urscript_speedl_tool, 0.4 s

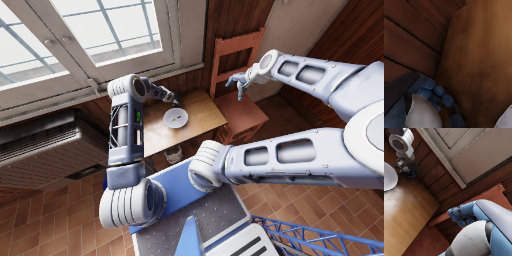R 195 429 446, 0 100 0, -42 0 91, 81, tips 13 -10 103, 18 89 104, 3 90 105, -11 90 102. L -118 753 657, 0 100 0, -34 0 -94, 10, tips 14 -18 90, 16 -45 91, 5 -37 62, -9 -34 55. Camera 1361, 0 86 50, 100 0 0

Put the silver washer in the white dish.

speedl(in_tool([0.000, 0.000, 0.000, 0.00, 0.00, 0.00]), a=5) # right
rq_move(0) # right
set_thumb([0.000, 0.000, 0.000]) # right
set_index([0.000, 0.000, 0.000]) # right
set_middle([0.000, 0.000, 0.000]) # right
set_ring([0.000, 0.000, 0.000]) # right
speedl(in_tool([0.000, 0.000, -0.010, 0.00, 0.00, 0.00]), a=5) # left
rq_move(255) # left
set_thumb([0.000, -0.010, -0.002]) # left
set_index([-0.001, 0.000, -0.005]) # left
set_middle([0.000, 0.000, -0.011]) # left
set_ring([0.000, -0.001, -0.010]) # left
